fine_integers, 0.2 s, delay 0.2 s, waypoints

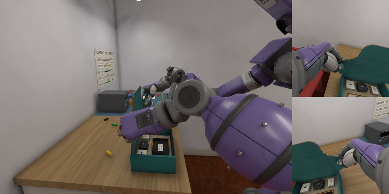R 662 -144 167, 28 65 -71, 92 -39 0, 0, tips 14 42 124, 24 53 125, 7 55 126, -10 41 58. L 658 140 167, 29 -64 -71, -91 -41 -1, 0, tips 13 -40 123, 22 -51 125, 7 -53 125, -10 -42 58. Base. Camera 562 522 375, 13 -96 -25, -99 -13 -2
66206,-14433,16660,-21455,-14245,-8832,0,1385,4200,12413,2380,5312,12455,716,5545,12606,-1003,4112,5759,65806,14039,16685,21621,-14102,8888,0,1328,-3990,12296,2245,-5107,12507,723,-5334,12543,-980,-4163,5759,0,0,0

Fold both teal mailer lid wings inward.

64760,-12350,16638,-23900,-11250,-9832,0,1801,6320,11479,2135,4553,12148,551,4327,12057,-1000,4127,5721,64368,11994,16647,24038,-10968,9884,0,1872,-5858,11612,2133,-4179,12063,518,-4101,11930,-980,-4285,5614,-16,33,0
